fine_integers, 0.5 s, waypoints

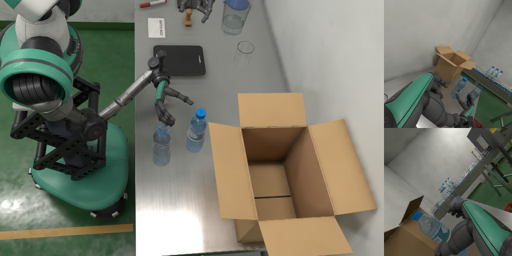R 460 -204 147, 73 -68 -5, -67 -74 5, 86, tips 15 -4 124, 21 97 126, 4 98 126, -12 98 121, -28 98 106. L 507 55 346, -49 -69 -53, -82 58 0, 47, tips 15 -5 124, 15 -89 125, 6 -43 74, -10 -40 66, -21 -39 59. Camera 341 -859 1126, 13 51 -85, 99 -9 10
45956,-20363,14723,18409,-6627,17122,8637,1508,-394,12412,2120,9721,12554,400,9765,12559,-1233,9780,12135,-2754,9771,10580,50669,5499,34567,10028,-19404,5543,4653,1528,-483,12410,1501,-8943,12535,640,-4328,7386,-1012,-3984,6618,-2108,-3922,5941

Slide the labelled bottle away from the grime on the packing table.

44974,-18403,16757,18326,-6711,17224,8625,1515,-384,12415,2113,9760,12544,404,9783,12559,-1226,9822,12119,-2783,9743,10591,50700,5501,34531,10030,-19400,5544,4710,1519,-463,12407,1506,-9005,12529,641,-4330,7397,-1015,-3961,6566,-2150,-3917,5871
